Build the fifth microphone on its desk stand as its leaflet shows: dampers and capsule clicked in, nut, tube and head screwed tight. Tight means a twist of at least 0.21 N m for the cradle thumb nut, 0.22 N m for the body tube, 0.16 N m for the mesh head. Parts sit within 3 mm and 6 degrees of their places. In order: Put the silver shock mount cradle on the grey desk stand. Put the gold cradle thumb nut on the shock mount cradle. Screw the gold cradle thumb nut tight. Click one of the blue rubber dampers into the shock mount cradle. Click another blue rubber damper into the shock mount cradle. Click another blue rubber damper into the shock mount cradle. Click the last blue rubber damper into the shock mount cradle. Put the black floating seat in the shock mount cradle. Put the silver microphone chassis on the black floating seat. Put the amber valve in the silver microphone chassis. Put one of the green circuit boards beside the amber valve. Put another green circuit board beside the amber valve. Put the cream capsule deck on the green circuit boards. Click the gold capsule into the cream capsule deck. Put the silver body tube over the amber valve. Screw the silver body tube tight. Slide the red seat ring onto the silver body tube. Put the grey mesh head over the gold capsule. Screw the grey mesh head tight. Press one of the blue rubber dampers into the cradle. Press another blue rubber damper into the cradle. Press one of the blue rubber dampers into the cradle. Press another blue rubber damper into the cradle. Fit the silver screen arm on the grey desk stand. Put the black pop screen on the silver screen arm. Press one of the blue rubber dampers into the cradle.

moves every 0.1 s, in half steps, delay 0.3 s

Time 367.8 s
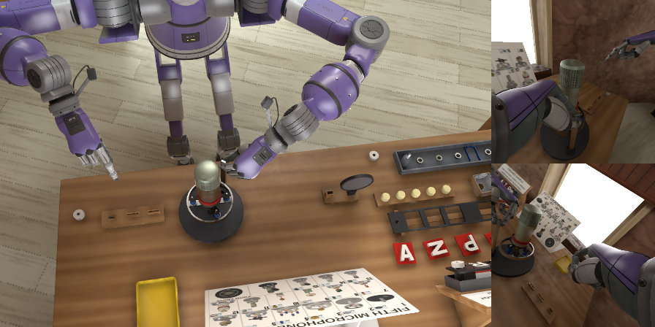C564 R422727363510598482547480414000t533578595i529609621m505540564r490538559e346697437 L494745370439576523543507590000t517462624i518446626m506455563r490457556e582705437

L500500500
hold
hold
hold
hold
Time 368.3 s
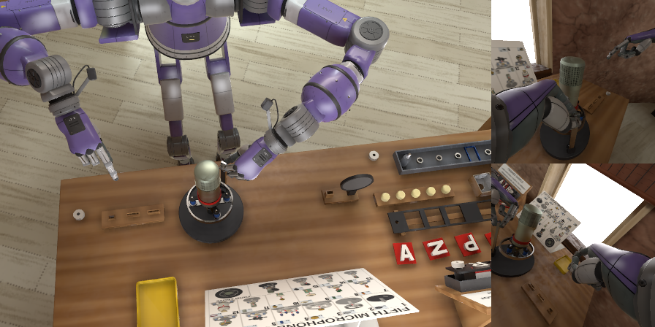C564 R422727363510598482547480414000t533578595i529609621m505540564r490538559e346697437 L494746370439576523543507590000t517462624i518446626m506455563r490457556e582706437

hold
Lt501488496i501514495
Lt500495498i500506498
Lt500501500i500500499
Lt500501500i500499500
Lt500501500i500498500
Lt500502500i500498500
Lt500505500i500495500m500500501
Lt499507500i499492499m500501505r500502504
Lt498505500i498494499m500501506r500501505
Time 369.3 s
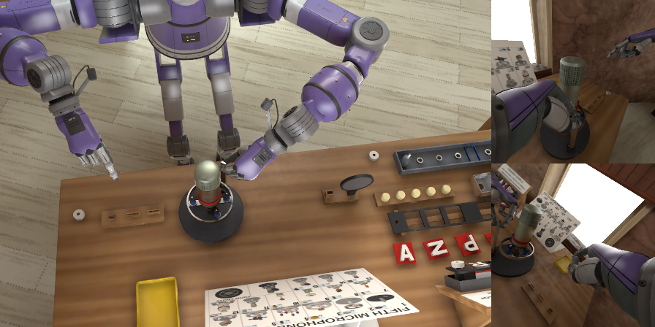C564 R422727363510598482547480414000t533578595i529609621m505540564r490538559e346697437 L494746370439576523543507590000t517464624i518444626m506455563r490457556e582706437

Lt498502500m500500506r500501505
Li499499500m500500506r500501505
Li499500500m500500505r500501505
Lm500501503r500501504
L500498500m500500502
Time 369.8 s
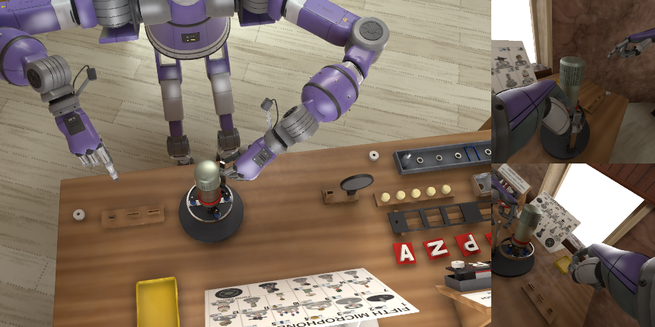C564 R422727363510598482547480414000t533578595i529609621m505540564r490538559e346697437 L494746370439576523543507590009t515470624i516436625m507456569r490458561e582706437

hold
L500478500499498498500
L503454501497496495500
L508448502493488474500
L515462506488478452500
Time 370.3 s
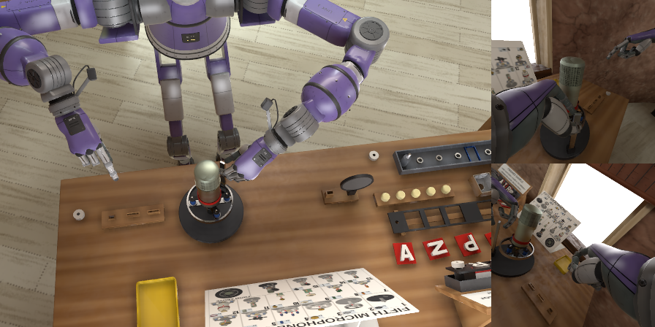C564 R422727363510598482547480414000t533578595i529609621m505540564r490538559e346697437 L494746370439576523543507590009t515470624i515436625m507457574r490459566e582706437

L521472505483468436500
L524482503486466432500
L527488499490466435500e462428468
L530494497492470440500e456434465
L524496498496480459500
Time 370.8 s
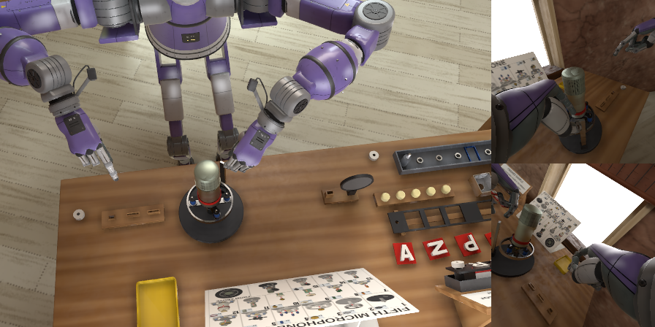C564 R422727363510598482547480414000t533578595i529609621m505540564r490538559e346697437 L497737370461592509531504595009t515470624i515436625m507456574r490459566e581691438

hold
L504502503502498495500
hold
L498500501
hold
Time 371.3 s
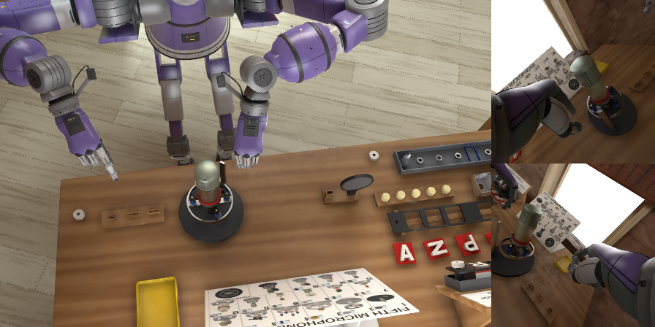C564 R422728363510598482547480414000t533578595i529609621m505540564r490538559e346697437 L505735369499600499511501599009t515470624i515436625m507456574r490459566e574679432

hold
Li500499500
Lt500507501i500490502m499499507
Lt499522503i502477503m498494527
Lt500535501i505467501m497463547
Lt500534497i505469497m497441541
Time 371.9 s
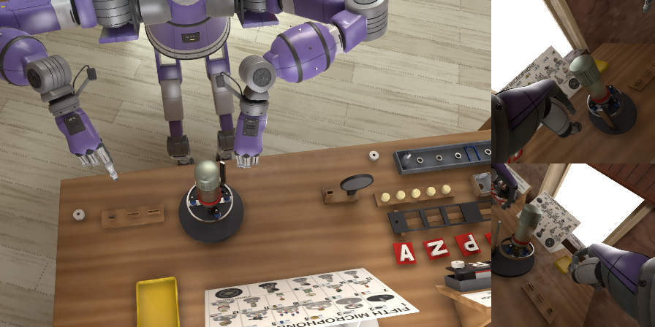C564 R422727363510598482547480414000t533578595i529609621m505540564r490538559e346697437 L505736370500600500511500599009t515470624i515436625m507456574r490459566e573678431

Li506481496m499451523
Lm504473502
Lm504489499
hold
Lm501496500
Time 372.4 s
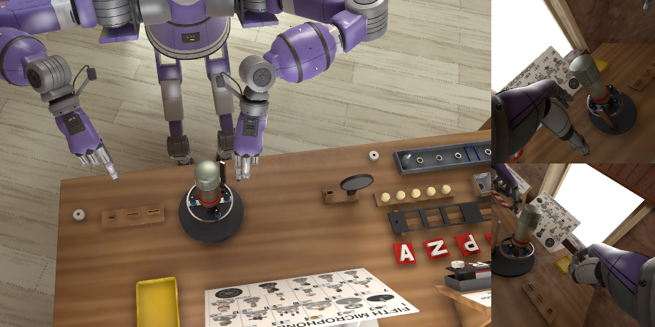C564 R422727363510598482547480414000t533578595i529609621m505540564r490538559e346697437 L505736370500600500511500599096t515510624i522397625m503402627r490459566e573678431

hold
hold
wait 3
L527504499500498500500t500493501i501503500m500504500
L558508498500496500500t500487501i501509500m500510500
L592512498500494500500t500485501i500511500m500513500
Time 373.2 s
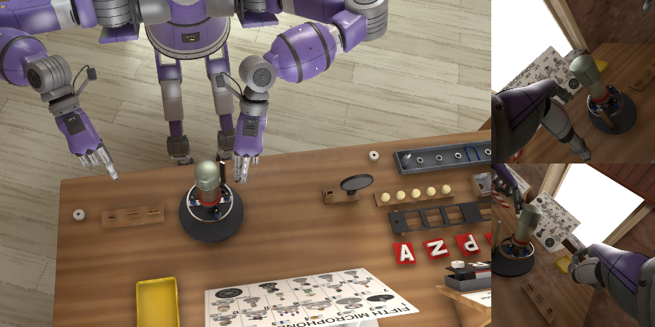C564 R422727363510598482547480414000t533578595i529609621m505540564r490538559e346697437 L505736370500600500511500599096t515512623i523396625m507394625r490459566e573678431

L614514497500492500500t500488500i500508499m500513500
L626516497500488500500t500488500i500508499m500512500e548530576
L631518497500486500500t500486500i500512500m500512500e541528575
L628516496500486500500t500486500i500512500m500512500e533528569
L628516496500486500500t500489500i500513500m500512500e527530563
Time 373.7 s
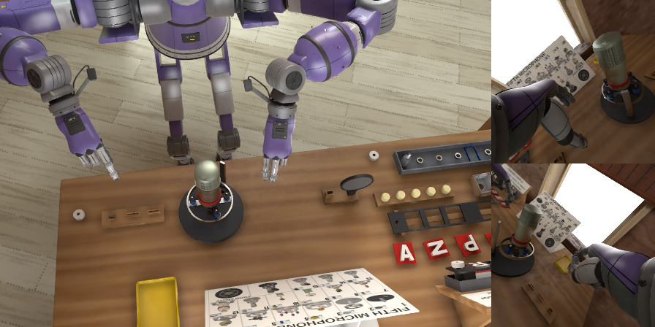C564 R422727363510598482547480414000t533578595i529609621m505540564r490538559e346697437 L525738369500600500506500600071t515495624i524408625m506409625r490459566e582684442

L631516497502486499500t500491500i500512500m500512500e521528555
L626516497502488499500t500491500i500512500m500512500e515520549
L625520495499488498500t500500499i500501500m500501500
L618524495499488498500t501494498i500503499m500503499r500500499
L592530498500492500500t500498500i500504500m500503500r500501500
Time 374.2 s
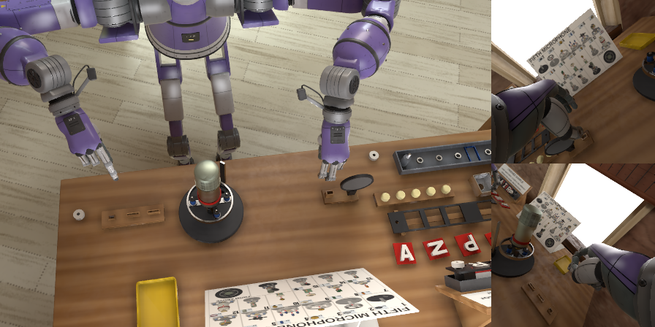C564 R422727363510598482547480414000t533578595i529609621m505540564r490538559e346697437 L558742369499600501494499600034t515477625i524428625m506428625r490459566e590691459

L564532500500494500500t500497500i500503500m500503500
L531522499t500494499i500504499m500504499r500500498
L511510499t500502500i500499500m500499500r500500501
Lt500497500i500502500m500502500r500499500
Lt500502501i500499501m500500501r500500501
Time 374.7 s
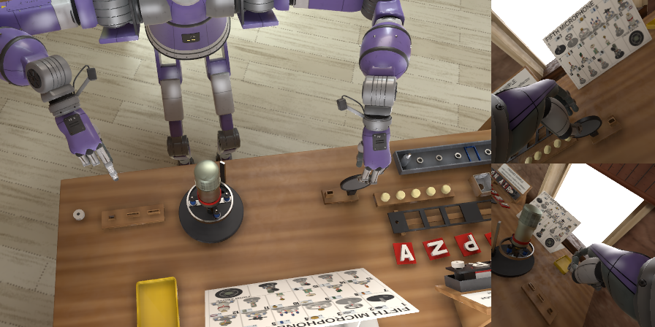C564 R422727363510598482547480414000t533578595i529609621m505540564r490538559e346697437 L582750368499600500486499599022t515471624i524434625m506434625r490460565e592696466

Lt500498500m500501500
Lt501493498i500503499m500504499r500500498
Lt500501500i500501500m500500501r500500501
Lm500499501r500500501
hold
hold
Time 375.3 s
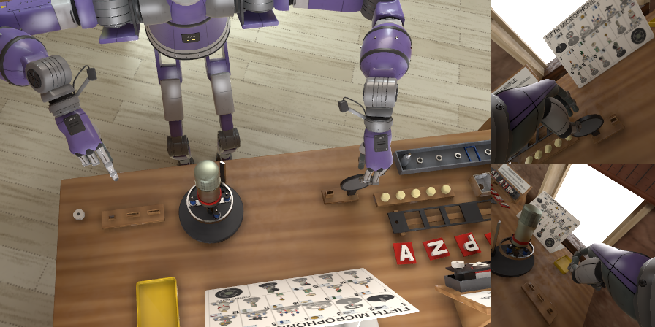C564 R422727363510598482547480414000t533578595i529609621m505540564r490538559e346697437 L582750368500600500486500599016t516467623i524436625m506436624r490460565e592696466

L500514500499502498500t500501501
L500528500
L501534502
L500526500
L500514500
hold
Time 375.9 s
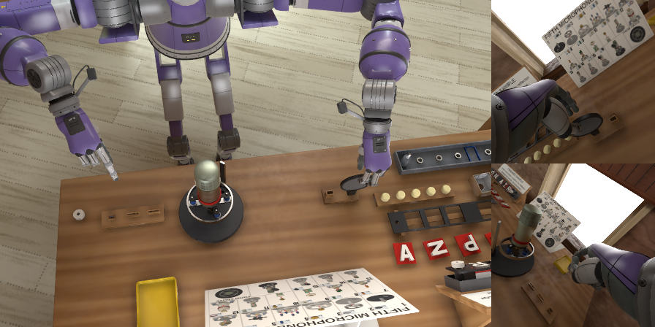C564 R422727363510598482547480414000t533578595i529609621m505540564r490538559e346697437 L582753368500600500487500599022t515472624i524435625m506434626r490460566e592697466

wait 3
Lt500494500i500505500m500506500
hold
Lt500494500i500505500m500506500
Lt500494500i500505500m500506500
Lt500495500i500505500m500506500
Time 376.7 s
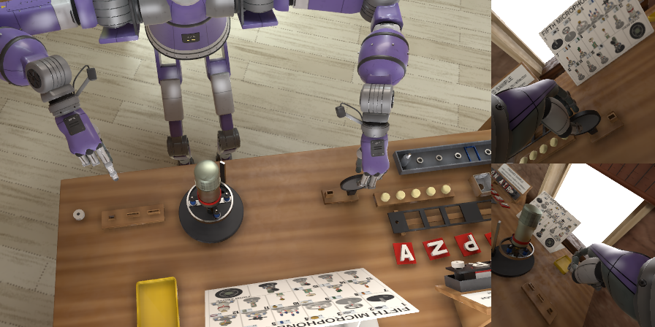C564 R422727363510598482547480414000t533578595i529609621m505540564r490538559e346697437 L582756368500600500487500599020t515470625i524436625m506436626r490460566e592698465

Lt500495500i500505500m500506500
Lt500497499i500501500m500502499
Lt501490496i499503498m499504497r500500499
Lt501484494i498506497m499507496r500500497
Lt502481492i498509496m499509495
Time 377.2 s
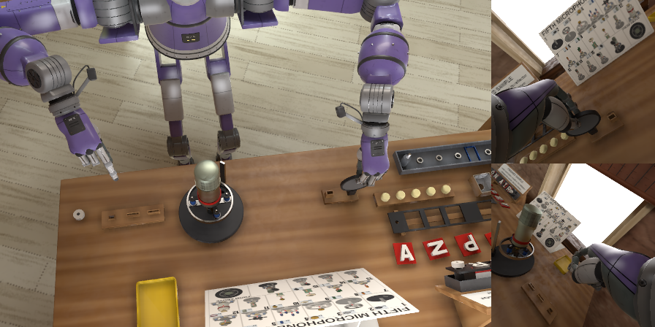C564 R422727363510598482547480414000t533578595i529609621m505540564r490538559e346697437 L582756368500600500487500599005t515464625i524443626m507444627r490460566e592698465

L500494500t502482493r500500497
L500480500r500500497
L498466501
L496454500500502500500r500500497
L475448500500506500500e496482497
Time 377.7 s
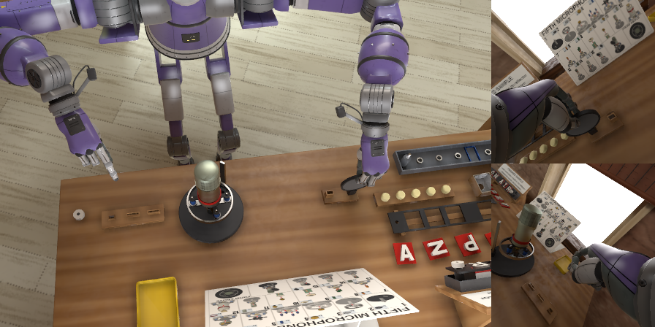C564 R422727363510598482547480414000t533578595i529609621m505540564r490538559e346697437 L582756368500600500487500599003t515462624i523444625m506444625r490460563e592698465

L439444501500510500500t501483494r500499497
L405440502500516500500
L388446504502522499500
L381452503503524501500r500499498
L377456504501526502500e486466462
